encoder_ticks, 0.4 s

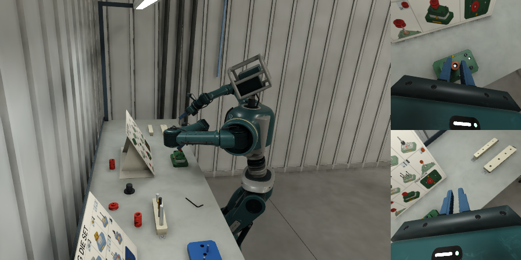R joints 123 60 -117 129 -122 65 78, 497 -225 223, 73 1 -69, 1 -100 -1, 13. L joints 85 14 -96 121 -137 97 103, 419 -11 107, 64 -3 -77, -5 -100 -1, 21. Torso joints 424. Base. Camera -120 1496 817, 27 -90 -35, -95 -31 6
3447,2727,715,3515,659,2787,2937,13,3011,2211,956,3421,492,3146,3216,21,424,0,0,2048

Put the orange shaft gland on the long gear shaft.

3447,2726,715,3515,659,2787,2937,13,2979,2210,921,3408,445,3125,3228,1,424,0,0,2048
